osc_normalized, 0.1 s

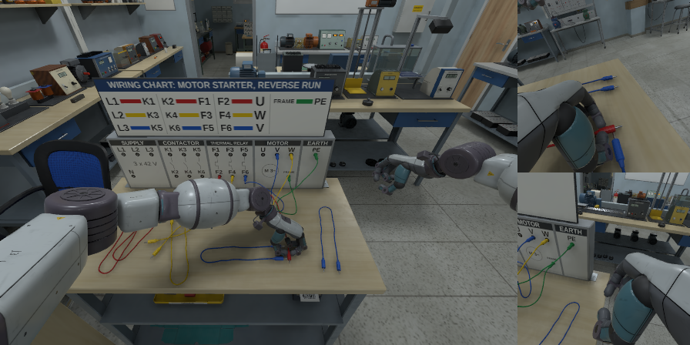R 732 -411 1018, 3 42 -91, 100 -8 0, 12, tips 24 35 133, 26 81 135, 8 54 93. L 603 -111 798, -30 -3 -95, -8 100 0, 0, tips 24 -42 132, 28 -68 134, 9 -54 90. Base. Head 0 38. Camera 161 0 1520, 79 0 -62, 0 -100 0

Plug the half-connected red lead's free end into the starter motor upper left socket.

[0.000, 0.000, 0.000, 0.000, 0.000, 0.000, 0.79, 0.000, 0.000, 0.000, 0.000, 0.000, 0.000, 0.000, 0.000, 0.000, 0.000, 0.000, 0.000, 0.000, 0.000, 0.000, 1.00, 0.000, 0.000, 0.000, 0.000, 0.000, 0.006, 0.000, -0.001, -0.010, 0.000, 0.000, 0.000, 0.000, 0.000]
